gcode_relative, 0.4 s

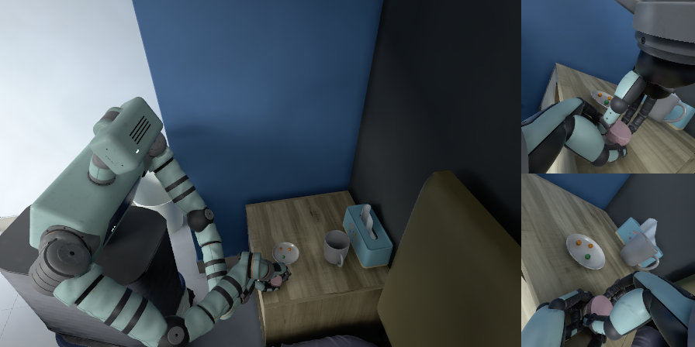R 633 42 509, 0 1 -100, 79 61 1, 29, tips 25 16 104, 18 59 105, 3 56 104. L 628 43 493, 94 17 -29, 17 -98 0, 17, tips 14 -18 105, 13 -58 105, 5 -38 52. Base. Camera 719 -598 1546, -15 74 -65, 98 17 -3

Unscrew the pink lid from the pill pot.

T1 G91 G1 X0.4 Y-0.1 Z0.8 A-0.2 B0.1 C8.8 S15.9
T1 M100 (thumb) -2.8 0.4 -0.2
T2 G91 G1 X0.0 Y0.0 Z0.0 A0.0 B0.0 C0.0 S0.5
